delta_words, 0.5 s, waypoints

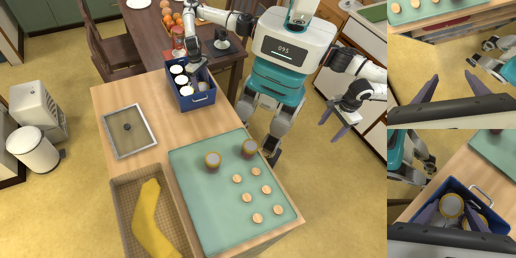R 54 975 957, 23 96 -18, -60 0 -80, 78. L 588 890 613, 0 100 0, -29 0 96, 84. Base. Camera 1068, 0 82 57, 100 0 0

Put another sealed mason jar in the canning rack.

R right 1 up 50 near 1 tipaway 0 L right 0 B500500500
